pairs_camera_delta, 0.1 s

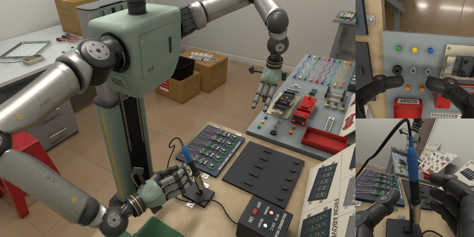R 6 160 794, 75 -47 47, 55 3 -84, 42, tips 0 -30 145, 23 29 147, 0 29 147, -23 29 146. L 377 -81 1093, 4 82 57, 58 -48 66, 27, tips 0 23 129, 23 -101 131, 0 -22 131, -23 -101 131. Base. Camera 711, -4 -82 -57

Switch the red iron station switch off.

R: position x=+1 y=+11 z=-13 rotation rx=-6.0 ry=-3.2 rz=-1.3 grip=+1 thumb thumb_x=+0 thumb_y=-1 thumb_z=+0 index index_x=+0 index_y=+0 index_z=+0 middle middle_x=+0 middle_y=+0 middle_z=+0 ring ring_x=+0 ring_y=+0 ring_z=+0 | L: position x=+0 y=+0 z=+0 thumb thumb_x=+0 thumb_y=+0 thumb_z=+0 index index_x=+0 index_y=-2 index_z=-2 middle middle_x=+0 middle_y=-1 middle_z=+0 ring ring_x=+0 ring_y=-3 ring_z=-3 | base forward=+0 left=+0 turn_left=+0.0
